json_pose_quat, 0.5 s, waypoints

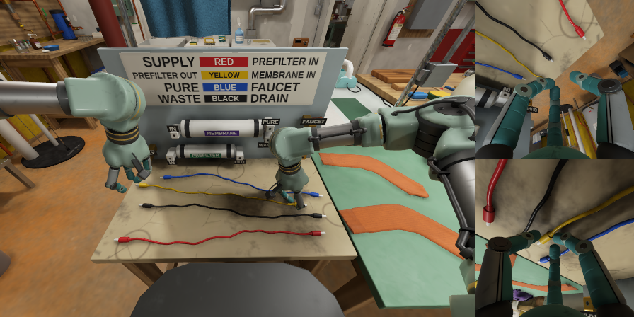R 476 -189 29, 1 -28 -96, 99 15 -3, 20, tips 0 -34 146, 12 -2 148, -7 4 147. L 442 285 162, 6 27 -96, -95 30 3, 19, tips 0 36 147, 8 -4 147, -8 -4 147. Base. Head 0 41. Camera 110 0 527, 75 0 -66, 0 -100 0
{"right": {"position": [0.476, -0.189, 0.029], "rotation": [0.097, 0.644, 0.752, -0.103], "gripper": 0.020, "thumb": [0.000, -0.034, 0.146], "index": [0.012, -0.002, 0.148], "middle": [-0.007, 0.004, 0.147]}, "left": {"position": [0.442, 0.285, 0.162], "rotation": [0.103, -0.586, 0.798, 0.093], "gripper": 0.019, "thumb": [0.000, 0.036, 0.147], "index": [0.008, -0.004, 0.147], "middle": [-0.008, -0.004, 0.147]}, "base": [0.000, 0.000, 0.000], "head": [-0.001, 0.720]}

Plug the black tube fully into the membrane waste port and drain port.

{"right": {"position": [0.445, -0.229, 0.053], "gripper": 0.018, "index": [0.007, 0.004, 0.147]}, "left": {"position": [0.461, 0.293, 0.078], "rotation": [0.104, -0.586, 0.798, 0.097], "gripper": 0.018, "index": [0.007, -0.004, 0.147], "middle": [-0.007, -0.004, 0.147]}, "head": [0.000, 0.720]}
